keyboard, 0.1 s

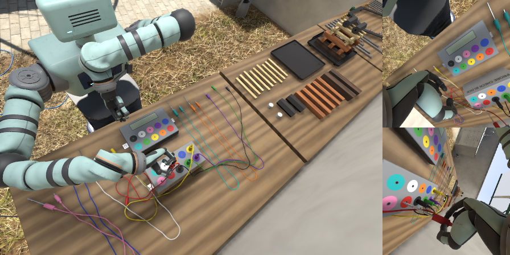R 23 571 147, 77 53 -36, 40 4 91, 3, tips 14 28 90, 16 48 92, 5 38 52. L -147 546 298, 62 39 -68, 46 -88 -10, 10, tips 14 -23 91, 15 -56 92, 5 -36 62. Base. Camera 1584, 12 88 46, 99 -14 0

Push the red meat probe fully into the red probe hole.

R> d3 r1 i1 l2 x3
